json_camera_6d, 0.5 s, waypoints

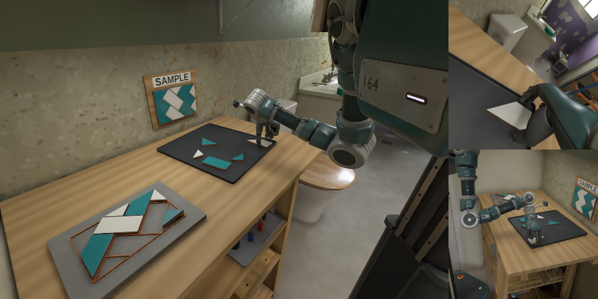R 171 -37 884, 1 88 48, 66 -37 65, 55, tips 15 12 124, 24 82 125, 6 82 125, -10 40 66, -21 39 59. Base. Camera 424, -1 -87 -49
{"arm": {"position": [0.171, -0.037, 0.884], "rotation": [-0.753, -0.309, 0.582, 0.658, -0.371, 0.655], "gripper": 0.055, "thumb": [0.015, 0.012, 0.124], "index": [0.024, 0.082, 0.125], "middle": [0.006, 0.082, 0.125], "ring": [-0.010, 0.040, 0.066], "little": [-0.021, 0.039, 0.059]}, "base": [0.000, 0.000, 0.000]}

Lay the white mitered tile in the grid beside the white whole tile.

{"arm": {"position": [0.171, -0.034, 0.886], "rotation": [-0.752, -0.310, 0.581, 0.658, -0.378, 0.651], "gripper": 0.046, "thumb": [0.015, 0.017, 0.124], "index": [0.024, 0.077, 0.125], "middle": [0.006, 0.077, 0.125], "ring": [-0.010, 0.040, 0.066], "little": [-0.021, 0.040, 0.059]}, "base": [0.000, 0.000, 0.000]}
